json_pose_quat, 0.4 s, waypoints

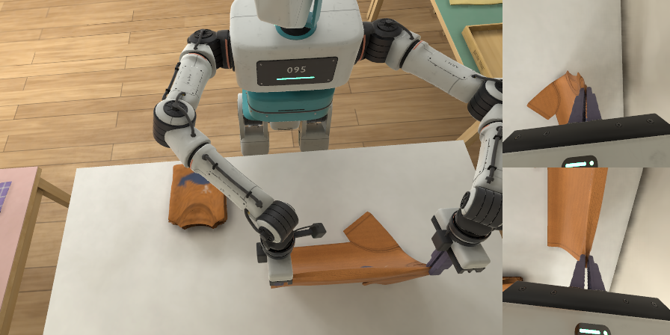R 637 -70 189, 29 1 -96, 96 4 29, 7. L 624 310 190, 29 1 -96, 95 4 29, 4. Base. Camera 716 -94 1006, -42 -4 -90, 2 100 -5
{"right": {"position": [0.637, -0.070, 0.189], "rotation": [0.102, 0.685, 0.713, 0.107], "gripper": 0.007}, "left": {"position": [0.624, 0.310, 0.190], "rotation": [0.102, 0.686, 0.712, 0.108], "gripper": 0.004}, "base": [0.000, 0.000, 0.000]}

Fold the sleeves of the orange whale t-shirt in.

{"right": {"position": [0.650, -0.084, 0.241], "rotation": [0.138, 0.678, 0.707, 0.145], "gripper": 0.000}, "left": {"position": [0.637, 0.296, 0.240], "rotation": [0.139, 0.680, 0.705, 0.145], "gripper": 0.001}}
